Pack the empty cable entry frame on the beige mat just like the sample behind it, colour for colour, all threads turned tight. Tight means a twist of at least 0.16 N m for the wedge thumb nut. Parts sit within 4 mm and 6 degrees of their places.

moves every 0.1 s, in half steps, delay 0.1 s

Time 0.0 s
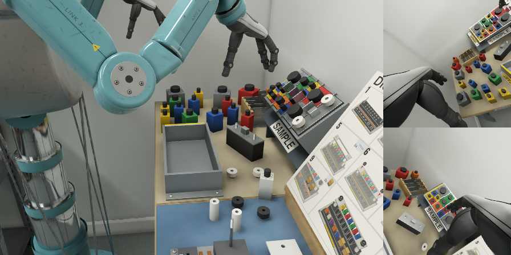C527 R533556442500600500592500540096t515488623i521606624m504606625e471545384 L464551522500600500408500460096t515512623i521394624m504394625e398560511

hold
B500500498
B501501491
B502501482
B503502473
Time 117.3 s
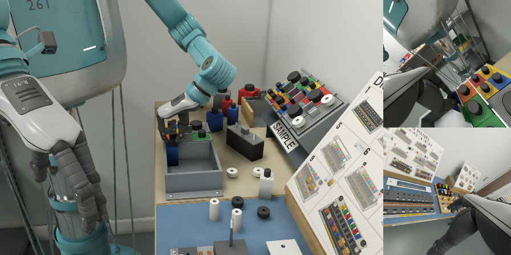C527 R464556327500600500577500436096t515488623i521606624m504606625e384545356 L486604442494600503599505514007t515469624i516439626m507456563e496548508

Lt500501500m500500501
Lt500499500i499498499m500502503
Lm500501507
L501484502i500499500m500501505
L505456507
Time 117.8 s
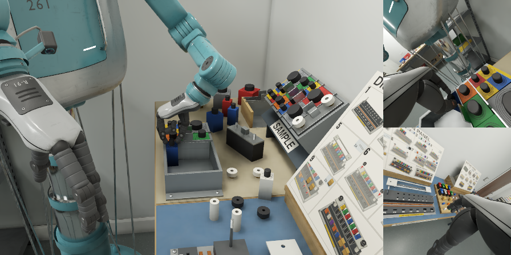C527 R464556327500600500577500436096t515488623i521606624m504606625e384545356 L486604442494600503599505514008t515470624i515436625m507457568e497548508

L518446530500498500500i500501500m499500502
L538464565499492498500
L550486590499488498500m500500502
L554496597499488498500m500500502
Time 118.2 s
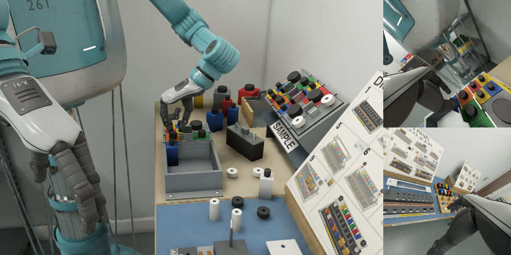C527 R464556327500600500577500436096t515488623i521606624m504606625e384545356 L490596449495600502599505516007t515469624i515436626m506457570e499544515

L554498597499488498500m500500502
L554500597501488497500m500500502
L554500597501488497500m500500502
L556500596499488498500m500499502
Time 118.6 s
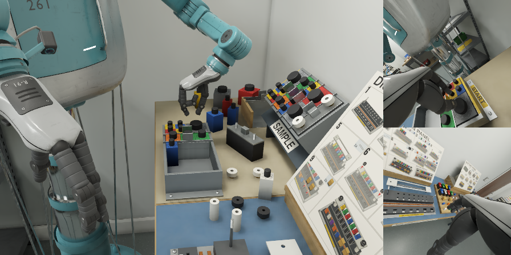C527 R464556327500600500577500436096t515488623i521606624m504606625e384545356 L501595469496600501597503525007t515469624i515437625m506458572e500534534

L557500598499488498500
L554502597499488498500
L554502597501488497500
L554500597501488497500
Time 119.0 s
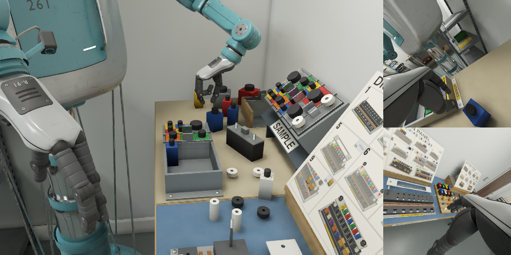C527 R464556327500600500577500436096t515488623i521606624m504606625e384545356 L513595490498600500594502534008t515469624i515437625m506457574e499522546

L556500596501488497500
L556500596499488498500
L548506586499490498500
L537518567501492497500
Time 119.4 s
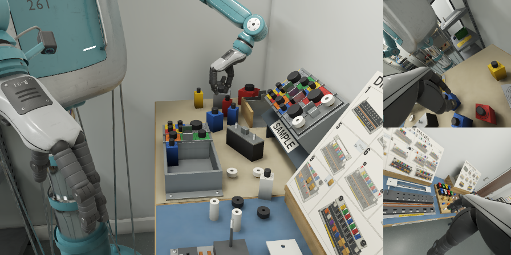C527 R464556327500600500577500436096t515488623i521606624m504606625e384545356 L526595513499600500590501543008t515469624i515437625m506457574e499513552

L525520542501494497500
L512512519
hold
hold
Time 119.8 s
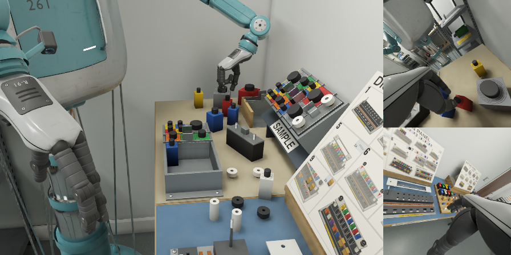C527 R464556327500600500577500436096t515488623i521606624m504606625e384545356 L531598521500600500589500546008t515469624i515437625m506457574e498515551

hold
hold
L500514500t500503500i500497500
L499528498501502502500
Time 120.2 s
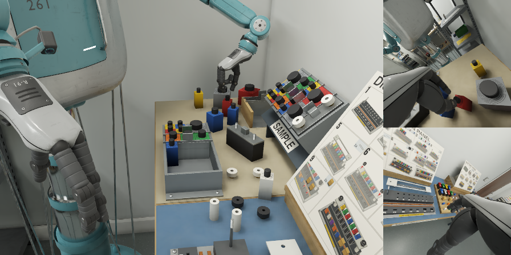C527 R464556327500600500577500436096t515488623i521606624m504606625e384545356 L531598521500600500589500546008t515470624i515437625m506457574e498516550

L499532498
L500528500
L500518500
hold
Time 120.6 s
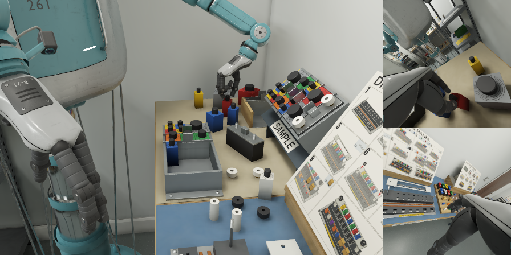C527 R464556327500600500577500436096t515488623i521606624m504606625e384545356 L531604520499600500589500545012t515472624i515434625m506457574e498521547

hold
hold
Lt500494500i500505500
hold
Li500505500
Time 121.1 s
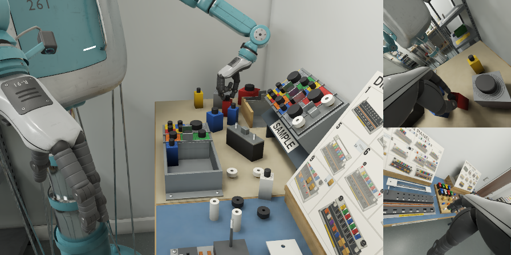C527 R464556327500600500577500436096t515488623i521606624m504606625e384545356 L531605520500600500589500545009t515470624i515436626m506457574e498521547

Lt500496500i500506500
Lt500496500i501505500
Lt500498499i500503499
Lt501492497i502508497m500500498
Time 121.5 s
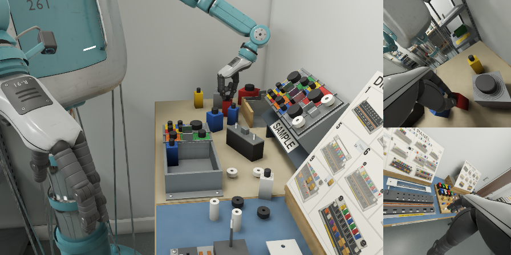C527 R464556327500600500577500436096t515488623i521606624m504606625e384545356 L531605520500600500589500545003t515467625i516440626m506457574e498521547

Lt501486495i502513495m500500497
L499484498t502484495i503515495m500500497
L499454496m500500497
L496426489m500500497
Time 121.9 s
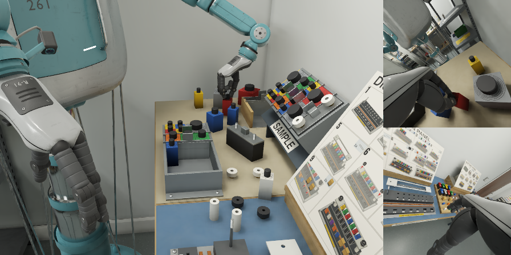C527 R464556327500600500577500436096t515488623i521606624m504606625e384545356 L531601520500600500589500545002t515465624i517441626m506456571e498518549

L487408473m500500497
L481414456500508500500i501515494m500500497
L475436447500522500500
L472458438498534501500m500500497
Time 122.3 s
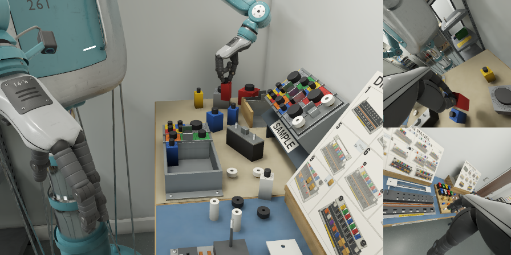C527 R464556327500600500577500436096t515488623i521606624m504606625e384545356 L527584512500600501592499538002t515466624i516441625m507456567e500504553

L467474431498538501500
L464486422500538500500
L462494412500540500500m500499498
L460498406501540502500
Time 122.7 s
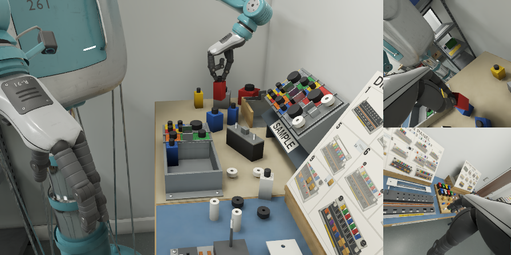C527 R464556327500600500577500436096t515488623i521606624m504606625e384545356 L519580496501600500599499511002t516466624i516441625m507456565e502516547

L458500407501538502500e521562432
L458500407498538501500e530538426
L458500407498538501500e534524422
L458500407498538501500e537516413
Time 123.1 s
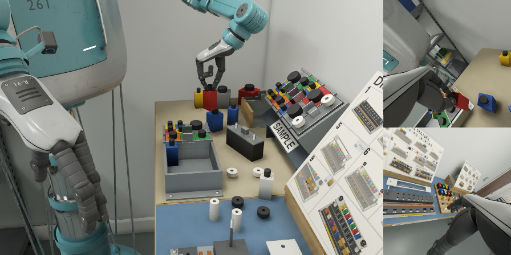C527 R464556327500600500577500436096t515488623i521606624m504606625e384545356 L511580476500600500598500483002t516466624i516441625m507455564e508525532

L458500407500538500500e537510407
L458498407500538500500e535504401
L458498407498538501500e530496394
L458500407498538501500e524488390
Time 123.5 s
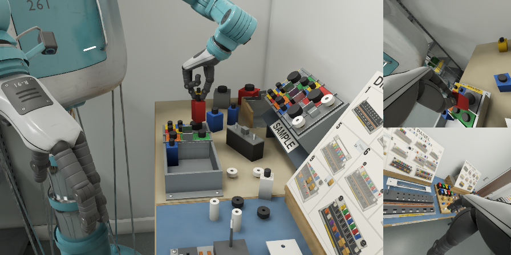C527 R464556327500600500577500436096t515488623i521606624m504606625e384545356 L502580456500600500590500456002t516466624i516441625m507455564e515527511

L457500410498538501500e519480383
L466514427500532500500e508486403
L480534459500518500500e495502442
L492540486
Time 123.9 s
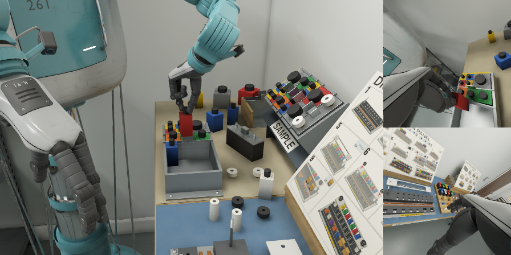C527 R464556327500600500577500436096t515488623i521606624m504606625e384545356 L495582442500600501578500438002t516466624i516441625m507455564e517524493

L497522499
L500506500
hold
hold
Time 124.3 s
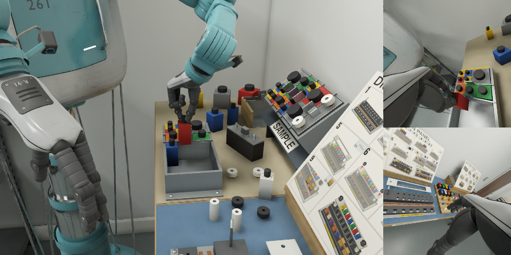C527 R464556327500600500577500436096t515488623i521606624m504606625e384545356 L495586441500600500578500437002t516466624i516441625m507455564e516526490

hold
L500500500500502500500
hold
hold
hold
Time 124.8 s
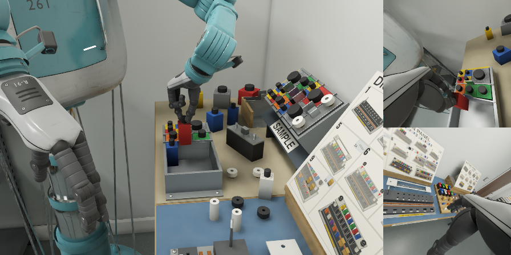C527 R464556327500600500577500436096t515488623i521606624m504606625e384545356 L495587441500600500577500436002t516466624i516441625m507455564e516526490

L500504504502504499500
L498510507503508501500
L498514505503508501500
L499514503
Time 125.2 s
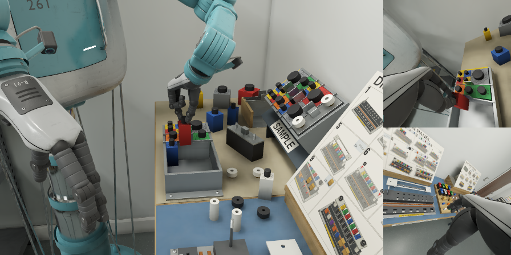C527 R464556327500600500577500436096t515488623i521606624m504606625e384545356 L494588442500600501575501434002t516466624i516441625m507455564e515526489

L499514503
L498518501
L500524500501500502500
L502532499
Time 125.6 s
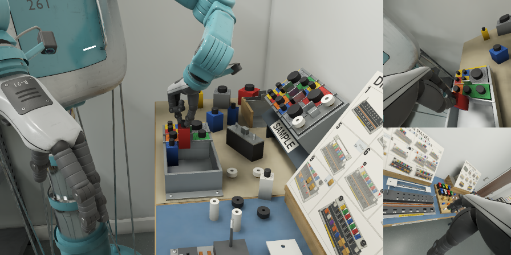C527 R464556327500600500577500436096t515488623i521606624m504606625e384545356 L494592442500600502574501433002t516466624i516441625m507455564e514528489

L501540502503500503500
L497542503503500503500
L497538503
L497532503501500502500
